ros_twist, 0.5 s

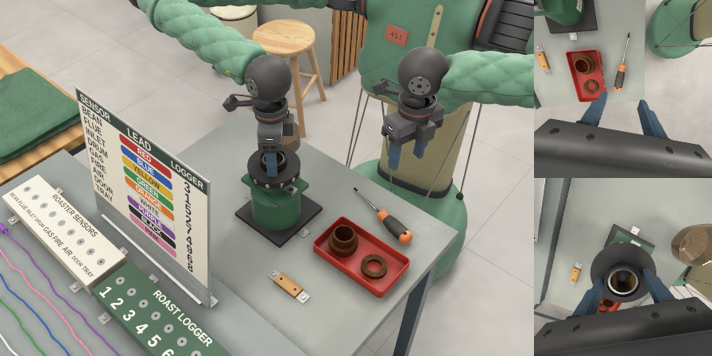R 683 -85 191, 0 0 -100, -87 -49 0, 69. L 568 164 222, 0 0 -100, -89 45 0, 54. Camera 1343 394 989, -55 -42 -72, -56 83 -5

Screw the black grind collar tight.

right_twist: {linear: {x: 0.000, y: -0.001, z: 0.000}, angular: {x: 0.00, y: 0.01, z: 2.05}}
right_gripper: {position: 0.069}
left_twist: {linear: {x: 0.000, y: 0.000, z: 0.000}, angular: {x: 0.00, y: 0.00, z: 0.00}}
left_gripper: {position: 0.054}
